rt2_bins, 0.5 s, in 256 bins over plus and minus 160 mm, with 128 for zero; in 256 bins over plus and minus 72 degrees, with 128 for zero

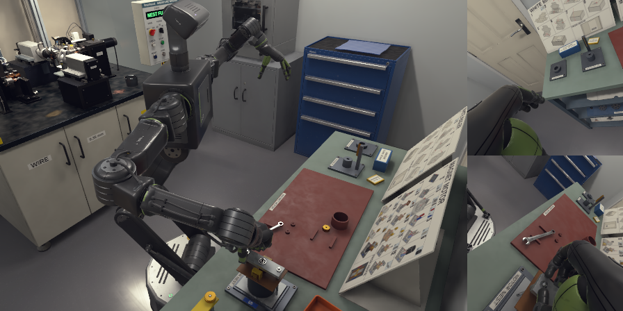R 318 -506 111, 0 0 -100, 28 96 0, 6, tips 17 32 106, 18 63 108, 6 43 74, -10 40 66, -22 39 60. L 333 302 306, 0 0 -100, -100 0 0, 96, tips 15 12 123, 21 -106 124, 4 -106 125, -13 -107 122, -28 -104 102. Base. Camera 376 -1083 775, -13 84 -53, 99 15 -1

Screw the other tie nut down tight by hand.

0 128 129 128 128 128 156 238 128 128 128 128 128 128 128 128 128 128 128 128 128 128 128 128 128 128 128 128 128 0 128 128 128 128 128 128 128 128 128 128 128 128 128 128 128 128 128 128
